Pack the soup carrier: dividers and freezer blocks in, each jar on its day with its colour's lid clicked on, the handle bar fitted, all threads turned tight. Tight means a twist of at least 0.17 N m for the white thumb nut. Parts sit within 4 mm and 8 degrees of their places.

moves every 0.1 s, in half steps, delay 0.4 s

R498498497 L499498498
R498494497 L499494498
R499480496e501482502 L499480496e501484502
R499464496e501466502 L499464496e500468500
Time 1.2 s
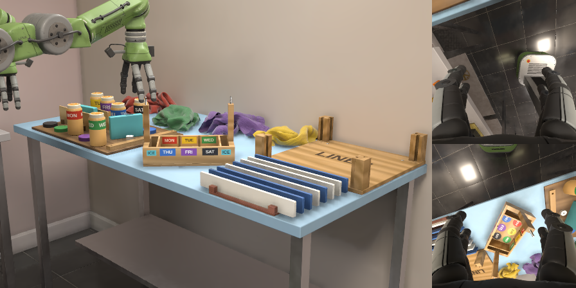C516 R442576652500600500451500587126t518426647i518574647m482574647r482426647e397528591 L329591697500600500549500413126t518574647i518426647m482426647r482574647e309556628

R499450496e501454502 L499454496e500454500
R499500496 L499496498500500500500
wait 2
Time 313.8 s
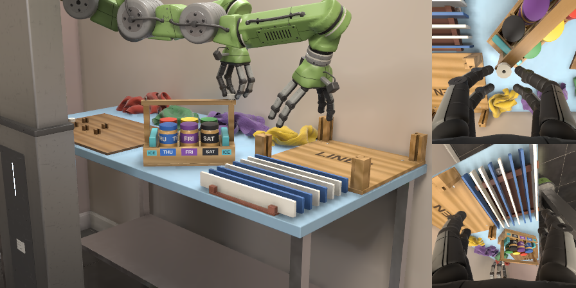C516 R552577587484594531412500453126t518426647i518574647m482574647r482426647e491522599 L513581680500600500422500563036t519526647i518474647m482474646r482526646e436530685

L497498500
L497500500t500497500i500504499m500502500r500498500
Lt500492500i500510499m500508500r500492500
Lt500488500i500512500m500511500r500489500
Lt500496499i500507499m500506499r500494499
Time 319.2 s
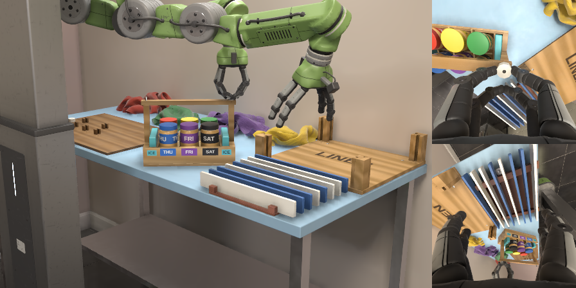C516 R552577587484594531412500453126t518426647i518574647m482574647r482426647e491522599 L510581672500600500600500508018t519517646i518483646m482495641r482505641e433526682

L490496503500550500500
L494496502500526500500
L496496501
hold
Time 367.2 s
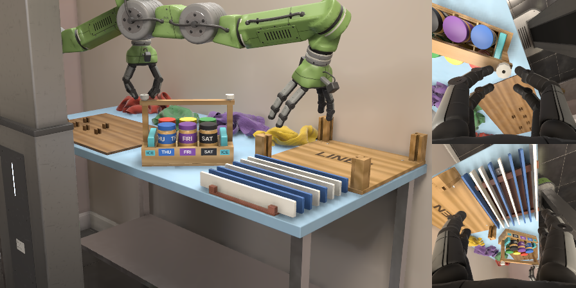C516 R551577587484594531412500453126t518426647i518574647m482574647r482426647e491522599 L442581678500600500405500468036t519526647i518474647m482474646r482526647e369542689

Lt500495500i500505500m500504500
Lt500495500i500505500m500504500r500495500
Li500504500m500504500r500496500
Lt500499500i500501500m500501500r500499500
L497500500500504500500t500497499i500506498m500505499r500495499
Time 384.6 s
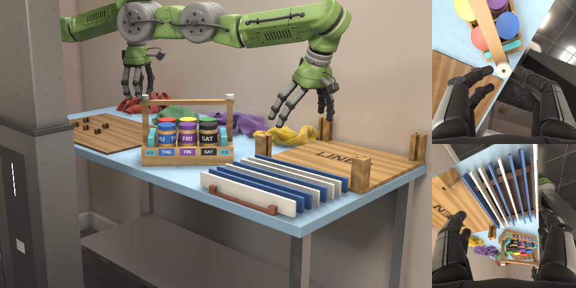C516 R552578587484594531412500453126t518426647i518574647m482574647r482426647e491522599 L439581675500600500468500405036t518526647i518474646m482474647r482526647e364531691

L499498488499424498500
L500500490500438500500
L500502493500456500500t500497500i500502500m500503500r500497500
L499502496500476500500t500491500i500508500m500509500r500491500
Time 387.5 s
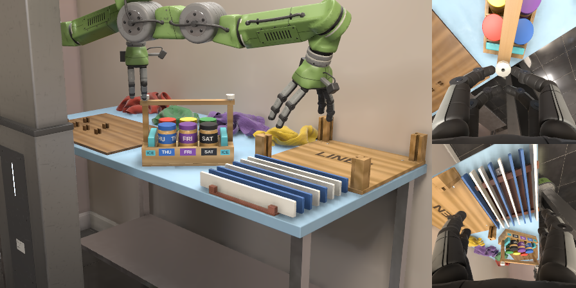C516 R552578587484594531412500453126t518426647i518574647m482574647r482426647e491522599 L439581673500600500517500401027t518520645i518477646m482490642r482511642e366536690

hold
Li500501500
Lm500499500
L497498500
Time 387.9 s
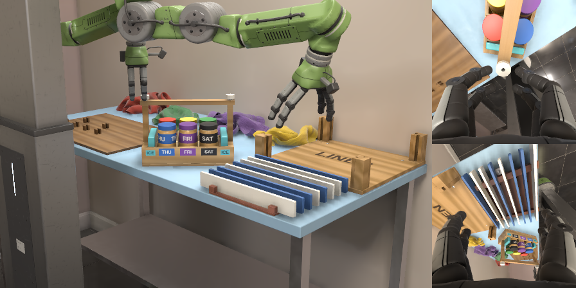C516 R551578587484594531412500453126t518426647i518574647m482574647r482426647e491522599 L439581673500600500517500401037t518526646i518473647m482474647r482526647e365536690

L497486500
L497472502
L495464503500498500500
L493462507500496500500
L487470516500492500500
L482482527500486500500
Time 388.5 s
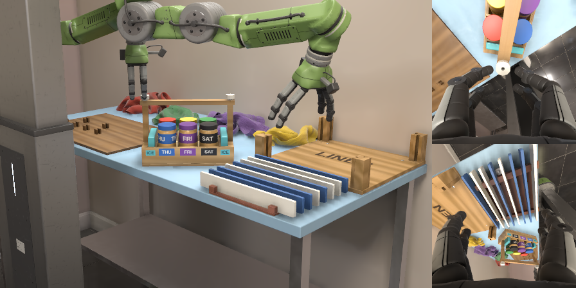C516 R551578587484594531412500453126t518426647i518574647m482574647r482426647e491522599 L439579673500600500517500401036t518526646i518474647m482474647r482526647e366535690

L474496543500480500500
L466506559500474500500
L458512569500468500500
L457512570501466502500
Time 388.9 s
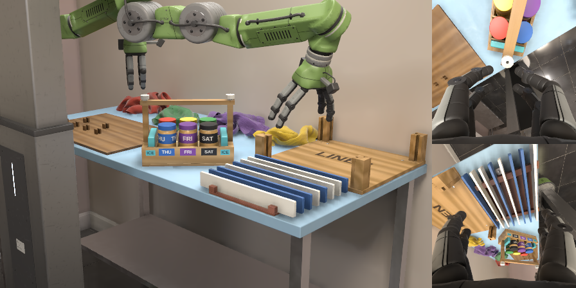C516 R551578587484594531412500453126t518426647i518574647m482574647r482426647e491522599 L437572675500600500522500402036t518526646i518474647m482474647r482526647e365532690

L459514566501470502500
L464514560501472502500
L472510547503478500500
L482506533503486500500
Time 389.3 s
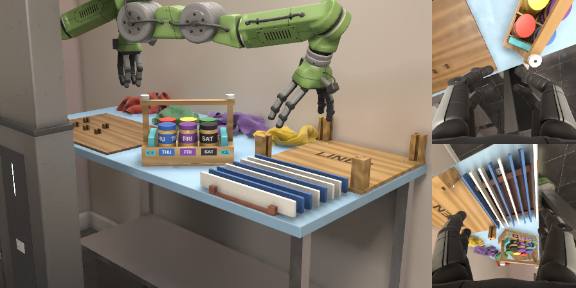C516 R551578587484594531412500453126t518426647i518574647m482574647r482426647e491522599 L429574690500600499544499410036t518526646i518474647m482474647r482526647e355534689

L488504518501492502500
Le504520499
Re500498500 Le506518501
hold
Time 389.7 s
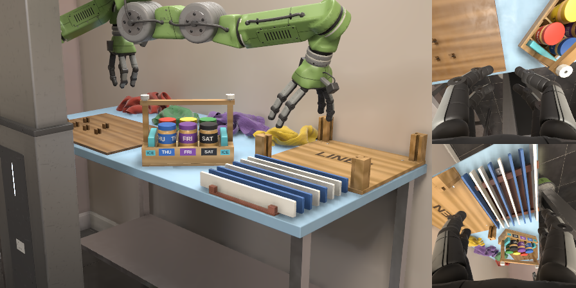C516 R551578587484594531412500453126t518426647i518574647m482574647r482426647e491522599 L423576700500600500558500419036t518526646i518474647m482474647r482526647e351537685

hold
hold
hold
hold
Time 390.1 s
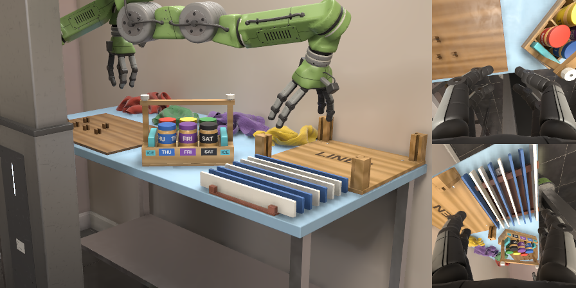C516 R551578587484594531412500453126t518426647i518574647m482574647r482426647e491522599 L423576701500600500560500420036t518526646i518474647m482474647r482526647e352539685

hold
L498500501
hold
hold
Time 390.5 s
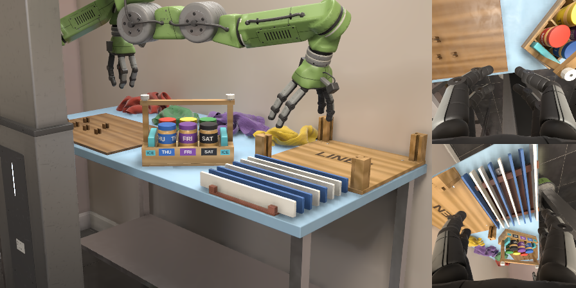C516 R551578587484594531412500453126t518426647i518574647m482574647r482426647e491522599 L422576701500600500560500420036t518526646i518474647m482474647r482526647e352539685

hold
hold
hold
hold
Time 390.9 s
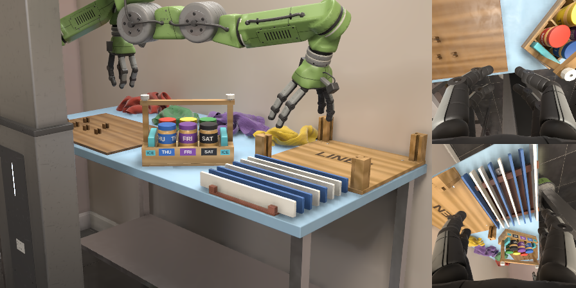C516 R551578587484594531412500453126t518426647i518574647m482574647r482426647e491522599 L423576701499600500560500420036t518526646i518474647m482474647r482526647e352539685

done
